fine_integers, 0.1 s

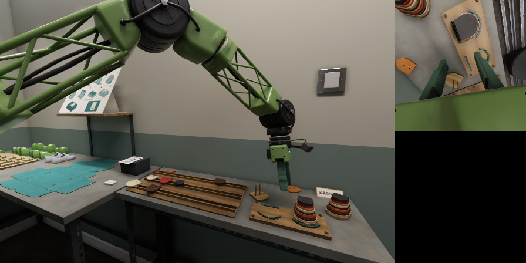R 1017 -187 88, -4 -20 -98, -93 -35 11, 58. Base. Camera 460 -479 357, 56 81 -14, 82 -57 -2
101703,-18667,8816,24272,-16686,1178,5849,0,0,0

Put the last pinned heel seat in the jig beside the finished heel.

102035,-14722,8177,27360,-12834,441,5849,8,-3,0
